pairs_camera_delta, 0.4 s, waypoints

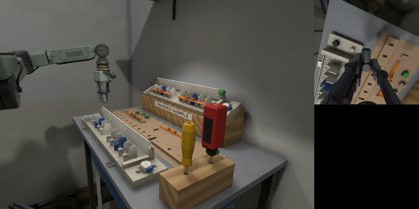R -281 -35 1007, -1 96 27, 56 -21 80, 20. Base. Camera 339, 1 -97 -26

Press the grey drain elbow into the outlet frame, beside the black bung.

position x=-32 y=+43 z=-21 rotation rx=-0.9 ry=+21.0 rz=+5.5 grip=-10 | base forward=+0 left=+0 turn_left=+0.0
